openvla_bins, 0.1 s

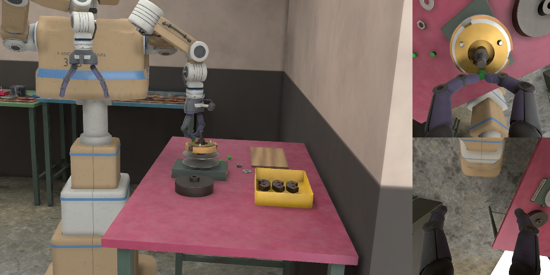R -414 -150 1565, -3 97 24, 100 1 10, 126, tips 0 -74 146, 0 74 147. L -46 3 1640, -3 97 23, -57 17 -80, 8, tips 0 14 130, 0 -11 131. Base. Camera 513, 3 -97 -23

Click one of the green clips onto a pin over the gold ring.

128 128 128 128 128 128 255 128 128 128 128 128 128 128 130 128 128 128 128 0 128 128 128 128 128 128 128 128 128
